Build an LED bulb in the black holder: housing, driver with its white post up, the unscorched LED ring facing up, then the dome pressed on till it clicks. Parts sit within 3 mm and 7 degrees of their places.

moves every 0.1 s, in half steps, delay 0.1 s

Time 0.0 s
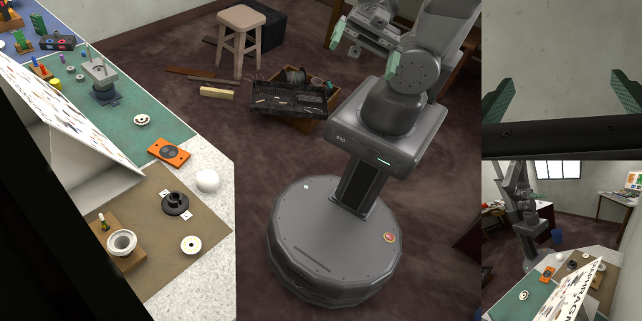C548 R564592396465507407590528468110e634510429

hold
R500504500e500504500
R500516500e500516500
R498530499e500530500
R498542499e496538502
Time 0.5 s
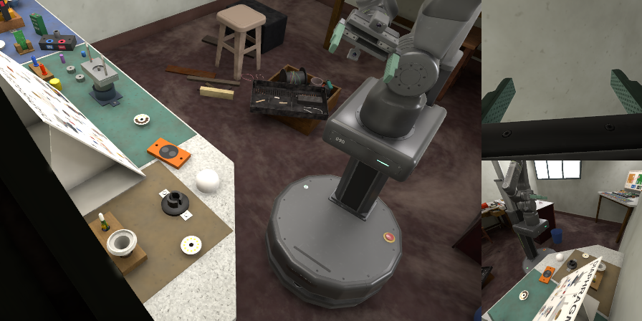C548 R564594396465507407590528468110e634511429

R500550500e482538507
R500548500e484538505
R498542499e496540502
R500542497e499540502
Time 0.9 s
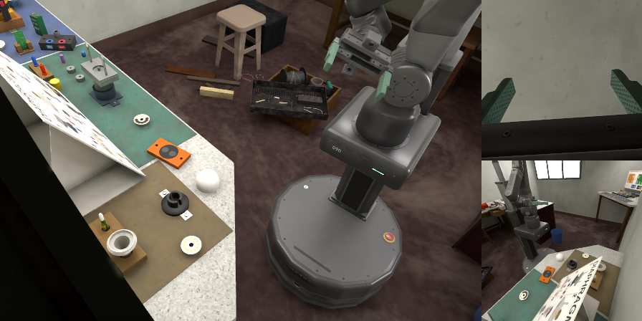C548 R564605396465507407590528468110e631520431

R500540500e503540500
R500540500e501540498
R500540500e503540500
R498538499e506542499
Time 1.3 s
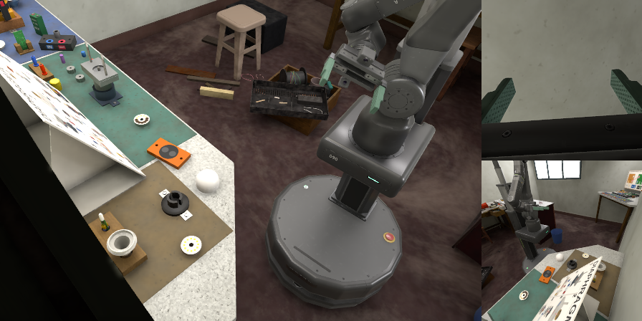C548 R564614396465507407590528468110e630529431

R498536499e508542496
R501532498e519544491
R500520500e524536491
R500506500e514516495
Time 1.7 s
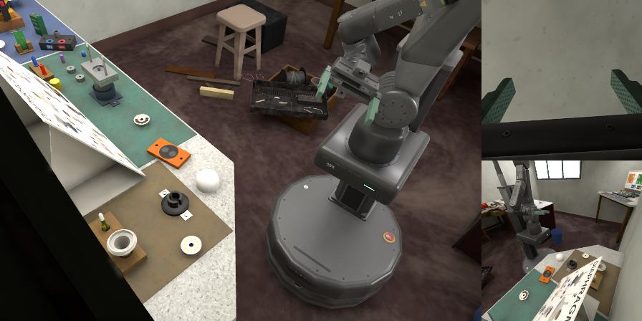C548 R564622396465507407590528468110e632538430

hold
hold
hold
hold
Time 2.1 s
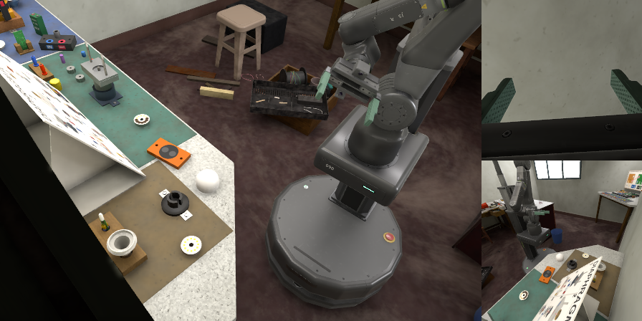C548 R564622396465507407590528468110e634540429

R495502496503498502466
R489504492505496506500
R481506486507494510500
R471510481512490514500
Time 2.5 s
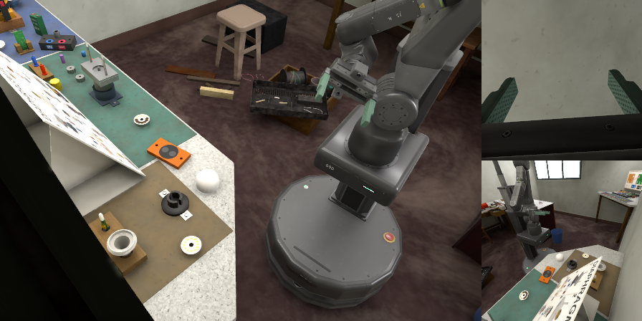C548 R563622395466508406590532470093e633540431

R461512476519486519500
R454514471521484523500
R453516470521484525500
R451516472521484525500
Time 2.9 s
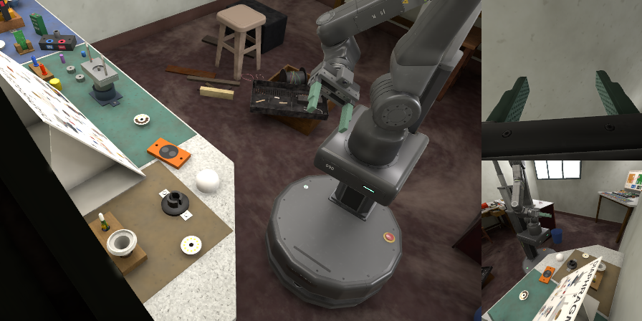C548 R554625390475517405586549486076e624538436

R451516472521484525500
R453516470524484525500
R453516470524484525500
R453514473521482525500
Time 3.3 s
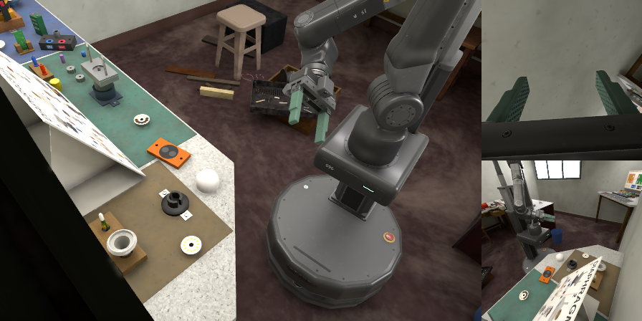C548 R543629383483529406575566506076e613538438

R451516472521484525500
R451516472522484524500
R453516473522484524500
R450516473521484525500
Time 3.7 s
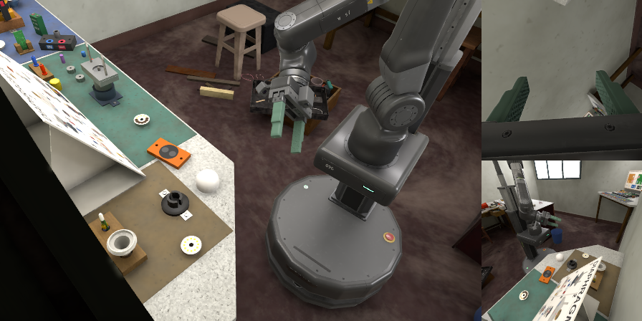C548 R532632377489542410559576527076e603538436

R450514473521484525500
R450514473521484525500
R452516474521484525500
R452516474521484525500
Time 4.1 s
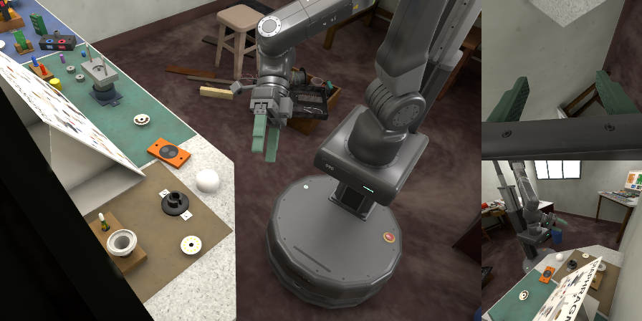C548 R521636371491554416539579547076e595539433

R450514473521484525500
R450514473523484527500
R450514473524484525500
R450514473522484524500
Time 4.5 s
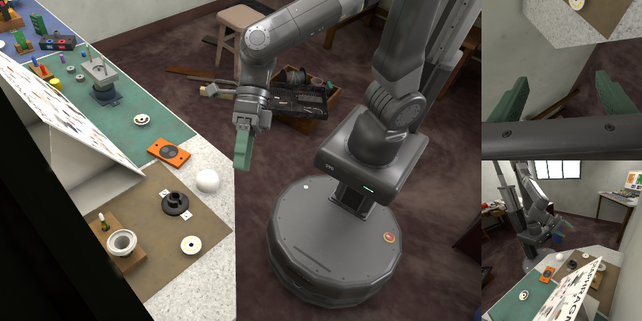C548 R509639365489565425516575564076e587541428

R449514475521484525500
R449514475521484525500
R449514475521484525500
R449514475521484525500
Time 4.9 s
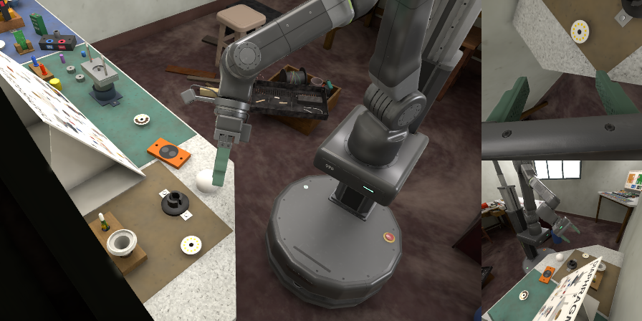C548 R497643359485575435494565576076e580544421

R451512476521484525500
R449510475521484525500
R449512475521484525500
R449512475521482525500
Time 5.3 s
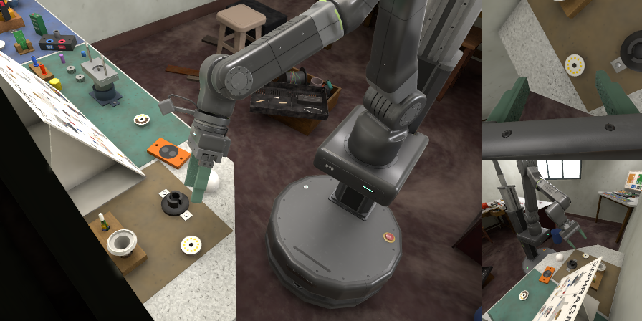C548 R485646353478581446472548583076e573548414

R449510475521482525500
R449510475521484525500
R449510475521484528500
R449510475520484527500
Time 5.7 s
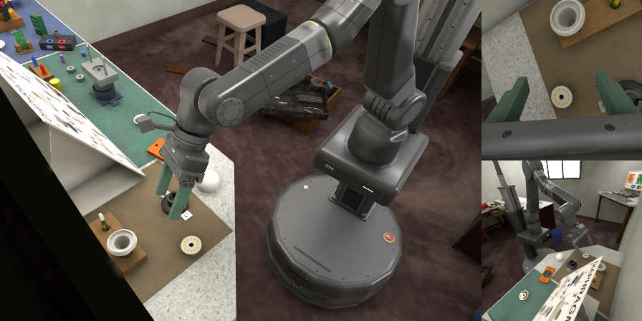C548 R473649347469584456453527584076e567553406

R452508477519486524500
R457508481517486520500
R469504485513490517500
R480502490509494512500
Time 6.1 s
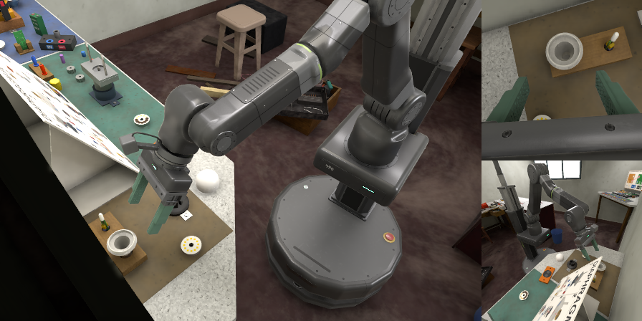C548 R463651342459584464441506581076e562559399

R489500494505496506500
R494502498502498504500
hold
hold
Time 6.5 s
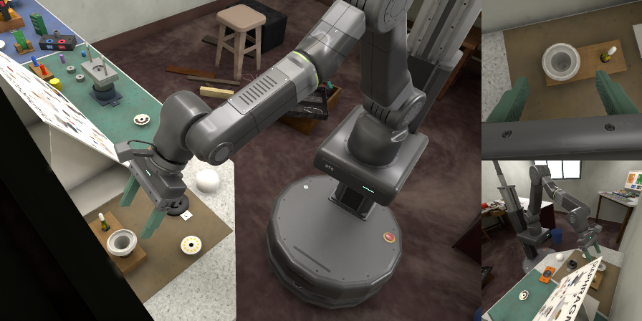C548 R460652341456583466439500579076e560561397

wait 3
R504496501
hold
hold
R502498501
hold
hold
R498506496
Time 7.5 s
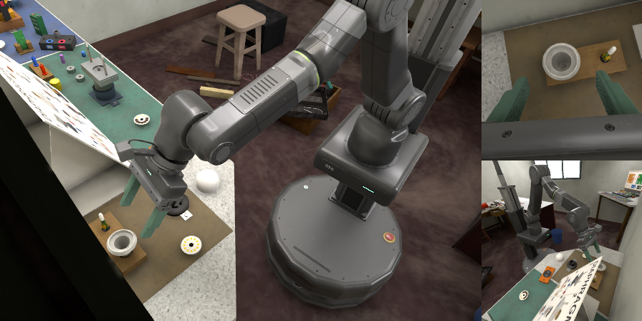C548 R460651341456583466439500579076e561561397

R493514492
R485528487
R479538482
R479542482
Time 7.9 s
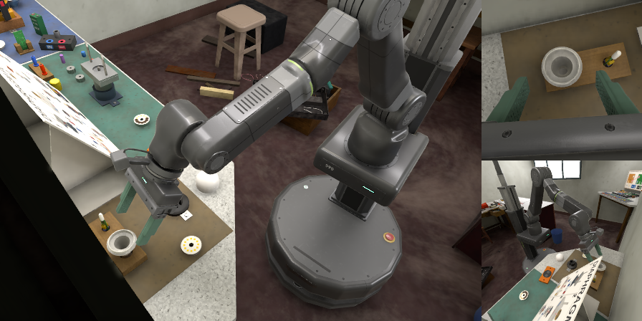C548 R458656338456583466439500579076e558563395

R482536484
R485530487
R488524489
R492516494
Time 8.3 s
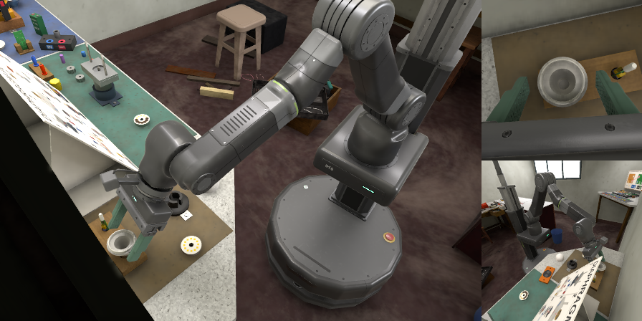C548 R454663335456583466439500579076e552570391

R495508496
hold
hold
R502496501500500500475
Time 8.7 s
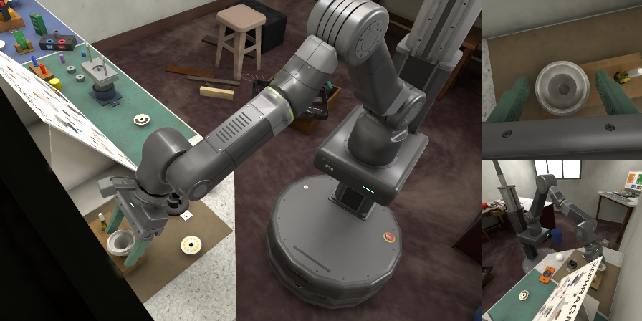C548 R452666334456583466439500579076e551572390

R502498501
hold
hold
hold
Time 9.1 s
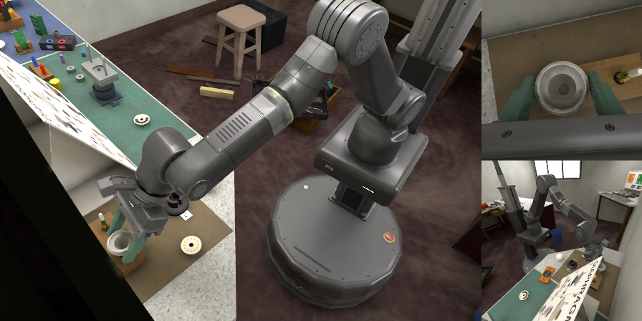C548 R452666334456583466439500579056e551572390

hold
R503496500
R503492500500500500494
R502484501
R502472501
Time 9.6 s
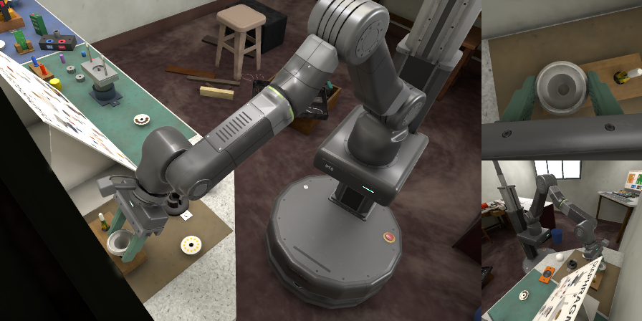C548 R452665334456583466439500579056e551572390

R502464501
R503468500
R503474500
R502482501
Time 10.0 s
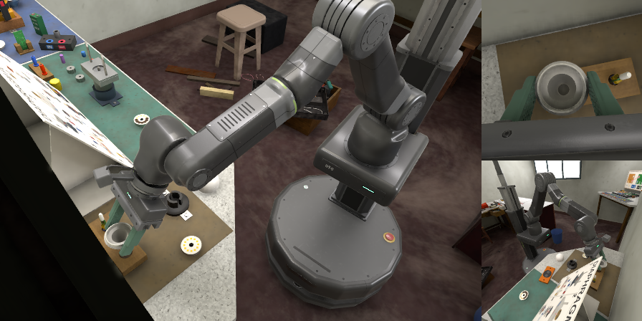C548 R452659334456583466439500579056e552570391

R502488501
hold
hold
hold
R504498505500504500500
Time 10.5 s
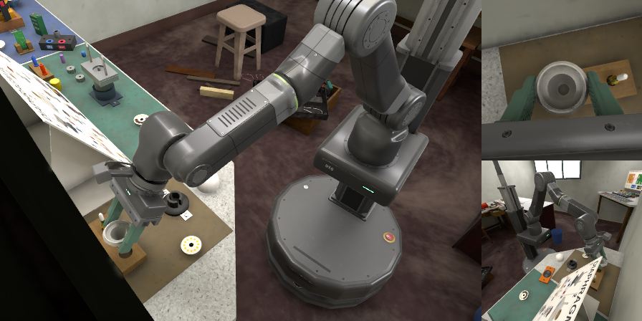C548 R452657334456583466439500579056e553569392

R506498509500508500500
R511496516499514502500
R517494525502520501500
R521492533502528501500
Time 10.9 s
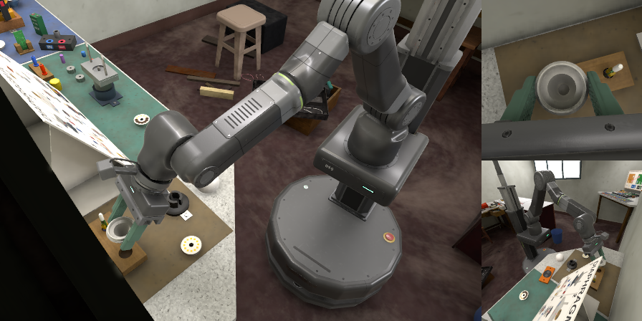C548 R453657337453583469446500584056e554568392

R521492538500532500500
R524494542500534500500
R525494543500536500500
R525492543500536500500
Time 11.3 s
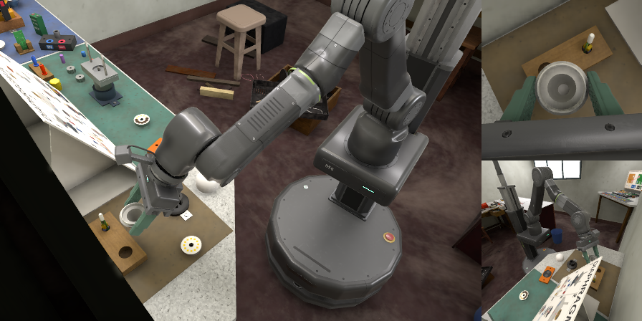C548 R458656345447583482468500595056e559563394

R525492543500536500500
R525494543500538500500
R525494543500538500500
R525494543500536500500
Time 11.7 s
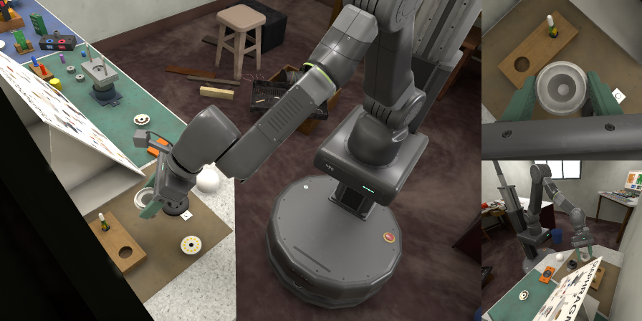C548 R463655355444583498496500600056e563560396

R528492543500536500500
R528492543500536500500
R526494542502534501500
R524496538502532501500
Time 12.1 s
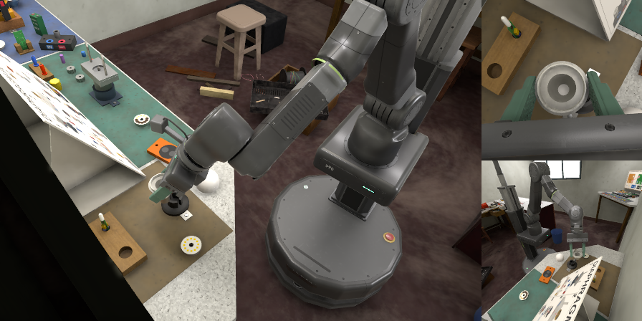C548 R469653364446583513523500597056e567557397

R522500531500526500500
R513508520500516500500
R507514510500508500500
R505514504
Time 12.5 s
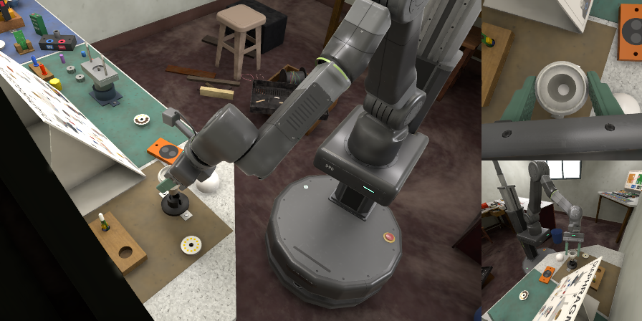C548 R472655370448583522539500592056e568556398

R503508502
R502504501500500500500
hold
hold
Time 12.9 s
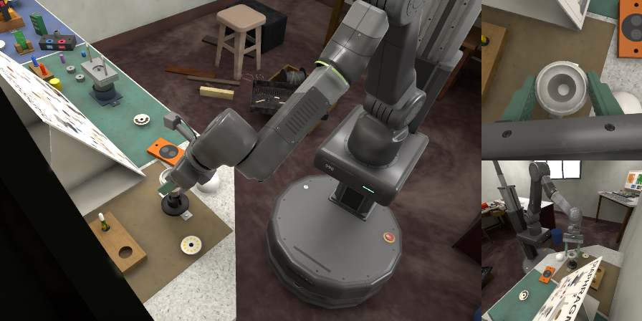C548 R473657370449583523540500592056e567557397

hold
R503504500498500499500
R501510498
R500516500
R502520501499498502500
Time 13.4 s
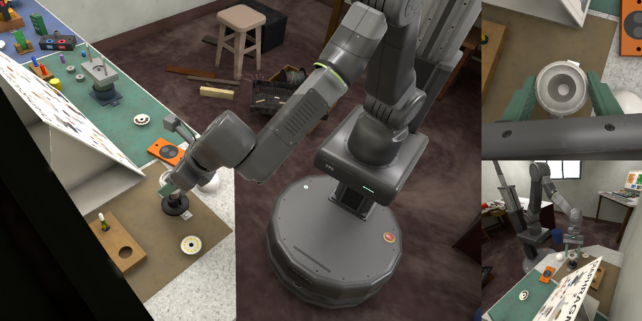C548 R472658370449583522540500592056e566558397

R502520501
R502522501
R502526501
R502524501
